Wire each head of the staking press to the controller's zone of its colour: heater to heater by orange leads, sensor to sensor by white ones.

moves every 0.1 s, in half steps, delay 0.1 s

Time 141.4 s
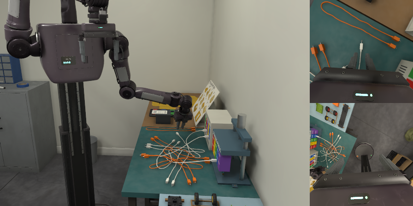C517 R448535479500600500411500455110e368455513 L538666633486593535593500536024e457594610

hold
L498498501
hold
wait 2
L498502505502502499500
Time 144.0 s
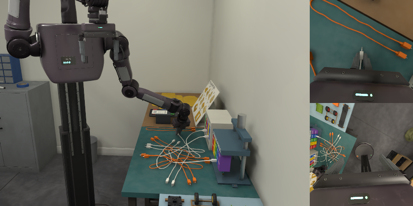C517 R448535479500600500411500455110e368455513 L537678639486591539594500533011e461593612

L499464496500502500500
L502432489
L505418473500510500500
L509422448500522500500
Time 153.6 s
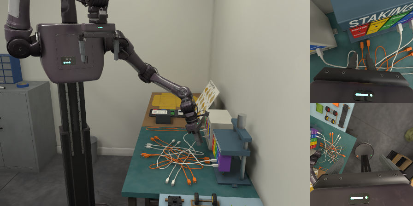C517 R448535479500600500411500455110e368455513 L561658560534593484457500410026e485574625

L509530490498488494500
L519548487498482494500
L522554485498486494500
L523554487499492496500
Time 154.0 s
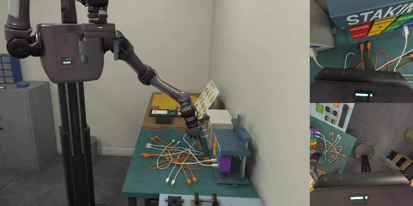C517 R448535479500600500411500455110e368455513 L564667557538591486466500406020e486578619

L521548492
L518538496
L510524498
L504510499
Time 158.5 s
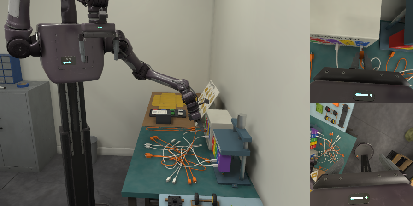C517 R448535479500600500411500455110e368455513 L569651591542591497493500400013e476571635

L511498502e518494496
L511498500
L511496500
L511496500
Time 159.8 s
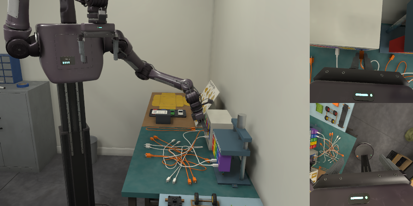C517 R447535479500600500411500455110e369455513 L574651591541591497493500400013e481571632

L525498499
L525498499
L528498500
L532498499
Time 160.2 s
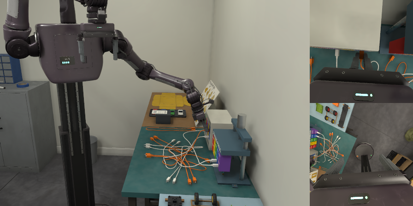C517 R447535479500600500411500455110e369455513 L575651591541591497493500400013e483571631

hold
hold
L523498500
L515498501
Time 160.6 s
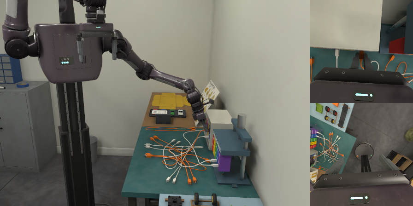C517 R446534479500600500411500455110e369455513 L575651591540592497493500400013e483571630

L504498501
L498498501
L496498501
hold
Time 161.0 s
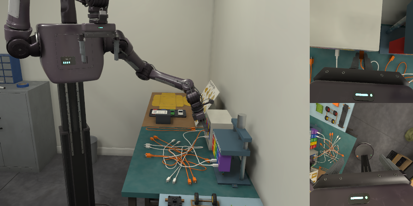C517 R448535479499600500411500455110e369455513 L575651591541591497493500400013e481571632

hold
L498498501499498498513
hold
hold
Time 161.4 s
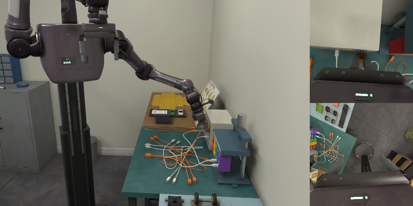C517 R448535479500600500411500455110e368455513 L575651591542591497493500400013e481571632

hold
hold
hold
L494492500
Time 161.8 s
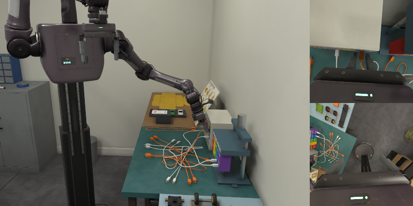C517 R448535479500600500411500455110e368455513 L575651591542591497494499400026e480571632

L488484502
L475466503
L456444503
L447440500
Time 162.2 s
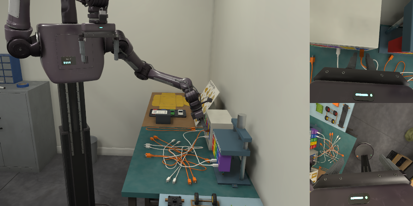C517 R448535479500600500411500455110e368455513 L572648591543590497494499400026e478570634

L452452496e476492517
L461478476501502502500
L473506448
L477526421501504504500
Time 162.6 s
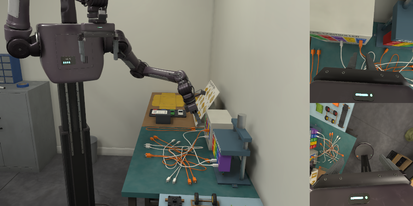C517 R447534479500600500411500455110e368455513 L562638589542591497493500400026e472569638

L477538402501504504500
L478542393499504504500
L477542391499504504500
L488542402499504503500
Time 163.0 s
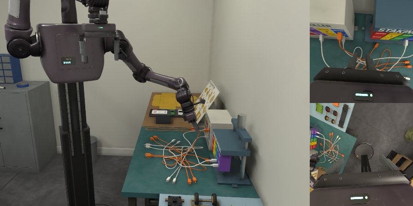C517 R448535479500600500411500455110e369455513 L558646569539592496490500400026e478575630

L503544422499504503500
L516540450
L521532475
L516522492e521498482
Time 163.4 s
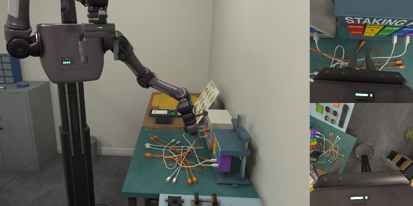C517 R448535479500600500411500455110e368455513 L558656551537593496488500401026e485580618

L506510500500500500500
L498502501
hold
hold
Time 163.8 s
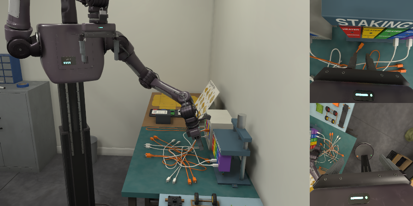C517 R448535479500600500411500455110e368455513 L560660550537593496488500401026e487580615

hold
L499498503
hold
hold
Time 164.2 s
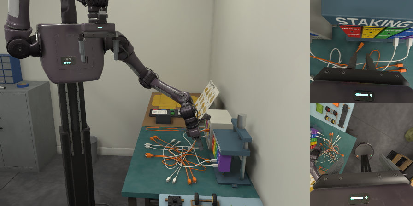C517 R448535479500600500411500455110e368455513 L560660550537593496488500401026e487580615

hold
L498498501499504498505
L501502504499510496500
L507508506498524490500
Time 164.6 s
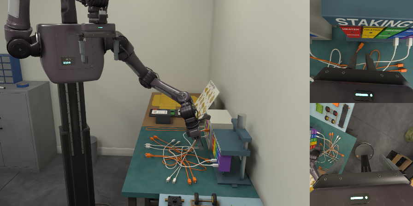C517 R448535479500600500411500455110e368455513 L561660550538592495486500401026e487579616

L512514509496536484500
L514522510494542483500
L516528509494540483500
L520536501495528487500
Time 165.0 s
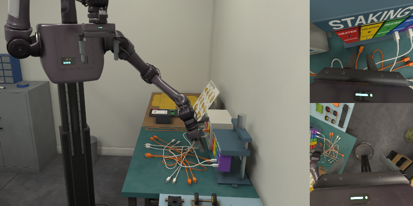C517 R448535479500600500411500455110e368455513 L564664552544588481460500408031e489574622

L521542492497514492500
L519544489
L516540490500502500500
L509526495
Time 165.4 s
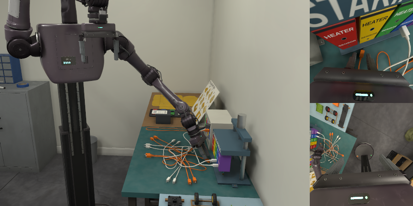C517 R448535479500600500411500455110e368455513 L570675550546585475451500413031e491577615

L502512499
L498502501
hold
hold
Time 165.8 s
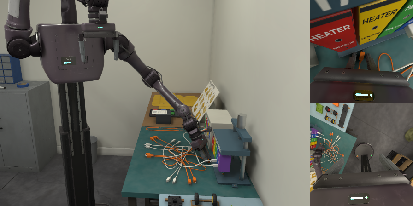C517 R448535479500600500411500455110e368455513 L570677550546585474451500413031e491578614

hold
L498498501
hold
hold
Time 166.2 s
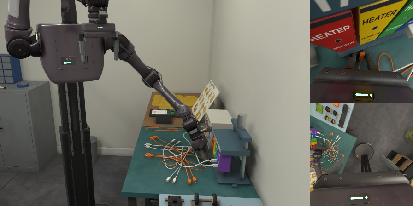C517 R448535479500600500411500455110e368455513 L570677550545585475451500413031e491578613

hold
L496496501500500500469
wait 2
L498498501
hold
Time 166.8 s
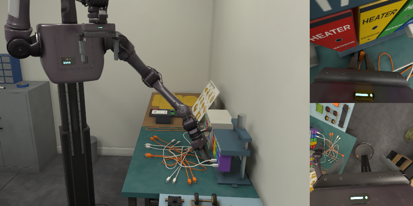C517 R448535479500600500411500455110e368455513 L570677550545585474451500413016e491578614

hold
L500492500
L496482501
L485452499499498498500
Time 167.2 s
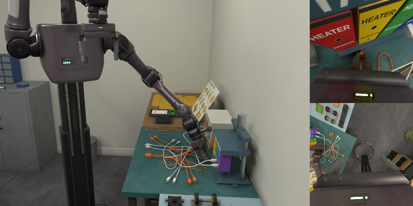C517 R448535479500600500411500455110e368455513 L570676550545586475451500413013e491577615

L465414498e497462556
L445388488497494499500e491456563
L430380472497486497500e482472549
L433392456498478494500e480498522
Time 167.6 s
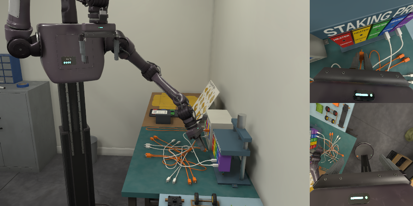C517 R448535479500600500411500455110e368455513 L560654547548584476456499410013e489569628

L447414443498474494500e488522490
L472442436498472494500
L497474433498470494500
L518500434497470492500
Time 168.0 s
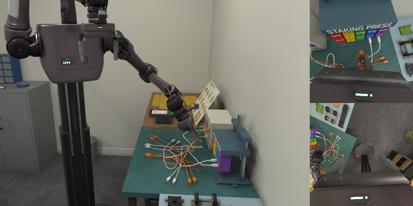C517 R448535479500600500411500455110e369455513 L553641533556582486476500403013e488576621

L535522438499474492500
L542536451500480494500
L539542467499486496500
L526536484
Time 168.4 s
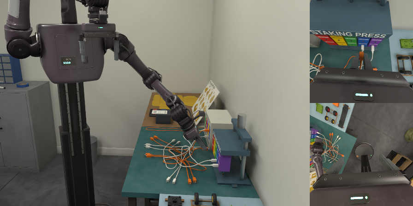C517 R448535479500600500411500455110e368455513 L561647523561579495491500400013e493579608

L511522496499498498500
L503510501
hold
hold
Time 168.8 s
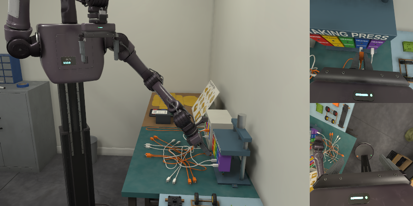C517 R448535479500600500411500455110e368455513 L564652521562579496493500400013e494580602

hold
hold
hold
hold
L503494501499500498500
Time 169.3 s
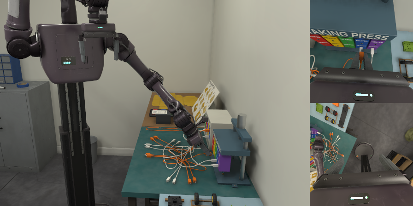C517 R448535479500600500411500455110e368455513 L564652521561579496493500400013e494580602

L510488503501500496500
L511486502501500496500
L511490500499500496500
L509494501
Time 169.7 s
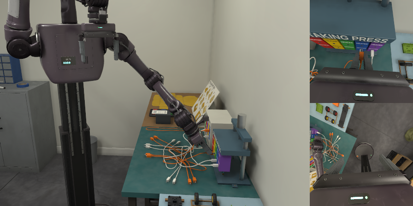C517 R448535479500600500411500455110e368455513 L566650521563577496493500400013e496579602

L507498502
L509502501
L507502502
L504500501
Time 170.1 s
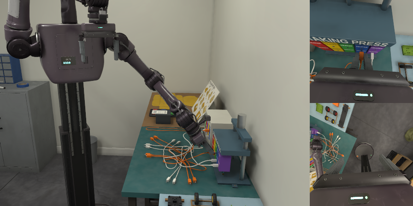C517 R448535479500600500411500455110e368455513 L568650521564577495493500400013e496579601

L504496501
hold
hold
hold
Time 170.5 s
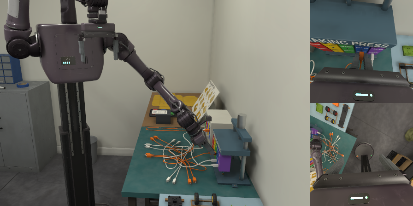C517 R447535479500600500411500455110e368455513 L569651521564577495493500400013e496579601

L510496498
L516496498
L523496500
L525498499
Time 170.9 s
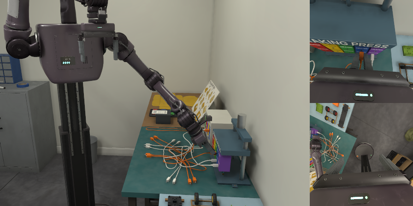C517 R447535479500600500411500455110e368455513 L570650521563577496493500400013e496579600

L527498499e512492487
L527498499499500496500
L529498498498500490500
L529500498497500486500
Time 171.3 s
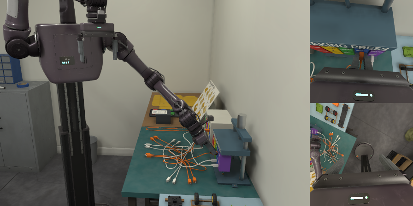C517 R446534479500600500411500455110e369455513 L571650521563577496493501400013e497578599

L529500498498500488500
L529498498498500494500
L529496498498498505500
L529494498497498516500
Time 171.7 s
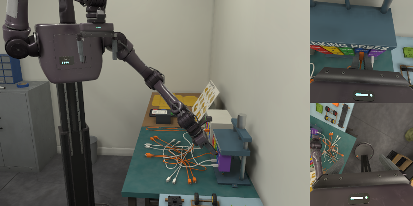C517 R446535479500600500411500455110e369455513 L571651521565576496493502400013e497579598

hold
L527496499497500497500
L521498499495500487500
L513498500495500481500
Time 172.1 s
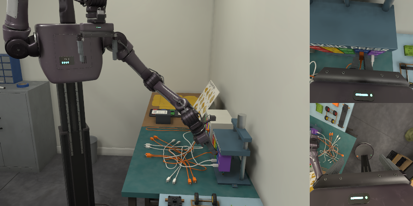C517 R446535479500600500411500455110e369455513 L571650521559581497493502400013e496580597

L504498501496500489500
L496496499497500499500
L494496500
hold
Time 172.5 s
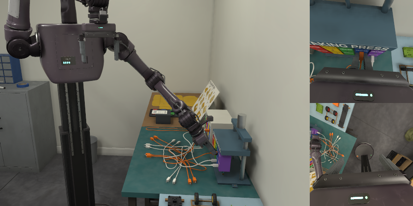C517 R448535479500600500411500455110e369455513 L571651521564577496493500400013e497579600

hold
L496496499500500500513
hold
hold
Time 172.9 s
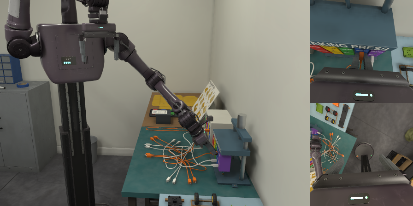C517 R448535479500600500411500455110e368455513 L571651521564577496493500400013e497578600

L494496500
hold
hold
L494496502
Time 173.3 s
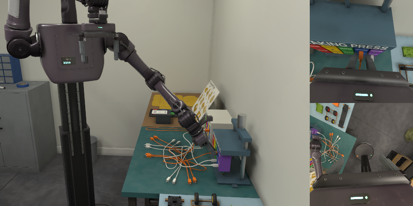C517 R447535479500600500411500455110e368455513 L570650521564577496493500400026e497578600

L491492503
L474480503
L450466503500504500500
L435466502499514503500
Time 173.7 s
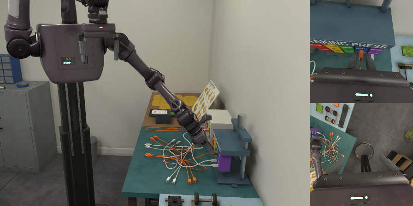C517 R448535479500600500411500455110e368455513 L566648521564577495492500400026e496578605

L432478499500528506500e491488544
L439494497503546509500
L453508494504564511500
L461518491505574515500
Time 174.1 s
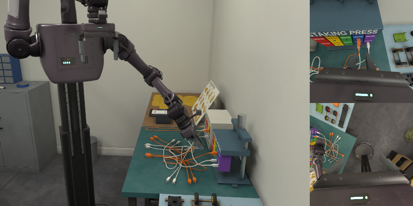C517 R447535479500600500411500455110e368455513 L554644521558579483472500404026e494575613

L464518490509578514500
L467518491511578513500e535464498
L471518489513578512500e540468481
L479518490514576510500
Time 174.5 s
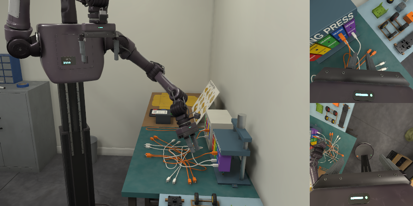C517 R448535479500600500411500455110e368455513 L546648519533586461424500435026e499568617

L491518493513574506500
L500516494512566504500
L502514495511550502500
L501510496507532502500
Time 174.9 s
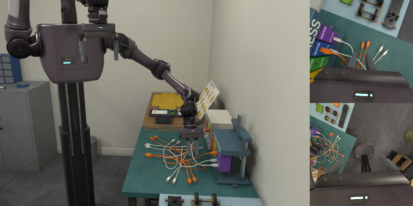C517 R448535479500600500411500455110e368455513 L544653517506591460401500485026e506565608

L497506499503516501500
L496502501
L497500503
hold
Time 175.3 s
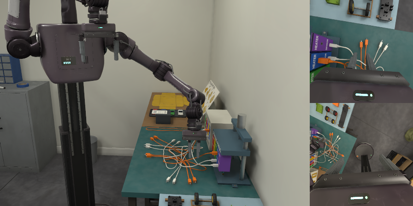C517 R448535479500600500411500455110e368455513 L545655516499593462400499501026e508565602

hold
hold
hold
hold
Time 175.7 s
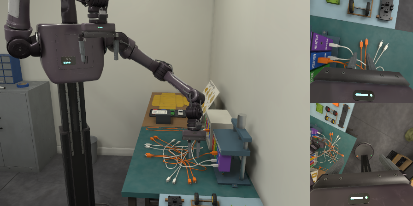C517 R448535479500600500411500455110e368455513 L545655516499593462400499501026e508565602

hold
hold
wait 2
L497496499502500499500
L496494495506498500500
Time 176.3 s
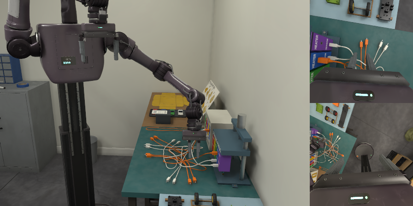C517 R448535479500600500411500455110e368455513 L545655516499593463400499500026e508565602

L497486486519496499500
L497478475532494499500
L497476469537492501500
L496478472533494503500
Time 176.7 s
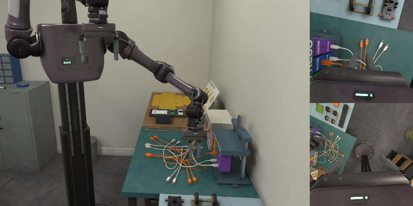C517 R448535479500600500411500455110e368455513 L545652512500598482400500496026e509567588

L496484482522496501500
L496492495510498498500
hold
L498498505500500500500
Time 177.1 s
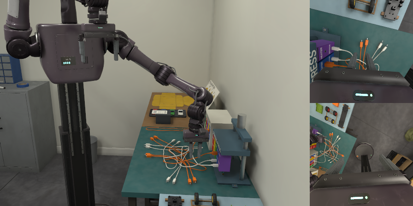C517 R448535479500600500411500455110e368455513 L545650509501600492400500494026e510566579

hold
hold
hold
hold
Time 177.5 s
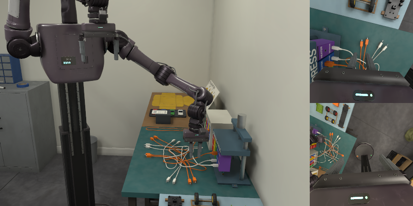C517 R448535479500600500411500455110e368455513 L545650509500600492400500494026e510566579

L496504499502500499500
L497516497504500501500
L497536492507498502500
L498552488511496500500
